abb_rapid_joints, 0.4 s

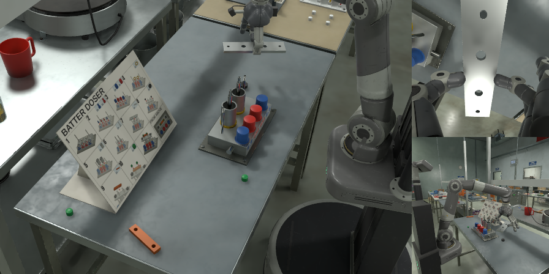R joints 25 10 -12 95 -24 89 12, 469 -286 994, 0 0 -100, 26 -97 0, 46, tips 0 -37 159, 30 102 174, 0 32 161, -30 96 176. Torso joints 574. Base. Camera 352 1274 2017, 13 -71 -69, -98 -20 3
MoveAbsJ [24.7,10.4,-11.7,94.6,-24.1,89.1,12.1], vmax, fine, tool0;
g_MoveTo 45.9;
Set_thumb [0.0,-36.7,159.3];
Set_index [30.3,101.7,173.6];
Set_middle [0.0,32.5,161.1];
Set_ring [-30.3,95.5,175.7];
Set_torso [574.0];
Set_base [0.0,0.0,0.0];

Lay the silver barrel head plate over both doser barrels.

MoveAbsJ [19.6,4.4,-5.8,96.0,-28.4,95.4,-5.8], vmax, fine, tool0;
g_MoveTo 31.2;
Set_thumb [0.0,-23.6,153.3];
Set_index [30.3,100.2,174.4];
Set_middle [0.0,12.1,152.1];
